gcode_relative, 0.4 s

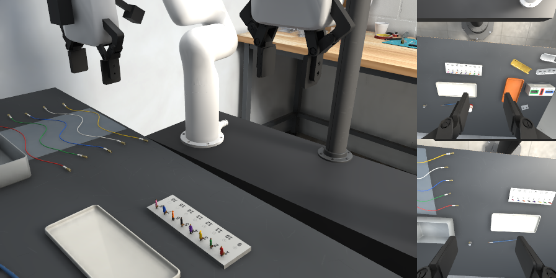R 452 -206 247, 0 0 -100, 0 100 0, 89. L 374 121 299, 2 0 -100, 0 100 0, 57. Camera 798 376 426, -66 -61 -43, -68 74 0

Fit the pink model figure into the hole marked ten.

T1 G91 G1 X0.1 Y0.3 Z0.0
T2 G91 G1 X19.8 Y-52.0 Z-65.3 A-0.2 B-4.1 C-1.5 S12.8
